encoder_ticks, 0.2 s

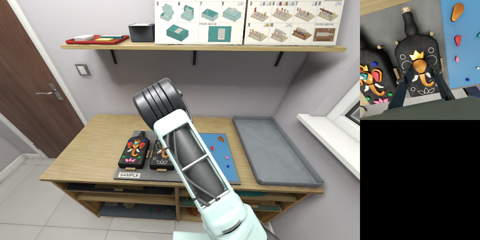R joints -45 50 -26 85 26 52 8, 534 262 96, -1 1 -100, 3 -100 -1, 42. Torso joints 386. Base. Camera 5 139 733, 77 4 -64, 5 -100 0
1541,2613,1747,3017,2348,2636,2134,42,386,0,0,2048

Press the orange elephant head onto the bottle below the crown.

1543,2616,1748,3015,2349,2634,2133,36,386,0,0,2048
